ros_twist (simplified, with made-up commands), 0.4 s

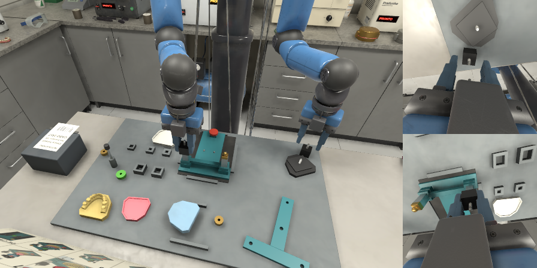R 484 -50 983, 0 0 -100, -1 -100 0, 27. L 354 299 947, -1 0 -100, -35 -94 0, 46. Base. Camera 908 93 1445, -71 -16 -68, -21 98 -1

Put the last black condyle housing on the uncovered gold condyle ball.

right_twist: {linear: {x: 0.000, y: 0.000, z: 0.000}, angular: {x: 0.00, y: 0.00, z: 0.00}}
right_gripper: {position: 0.042}
left_twist: {linear: {x: 0.001, y: 0.002, z: -0.068}, angular: {x: 0.00, y: -0.02, z: 0.13}}
left_gripper: {position: 0.046}
cmd_vel: {linear: {x: 0.000, y: 0.000}, angular: {z: 0.000}}
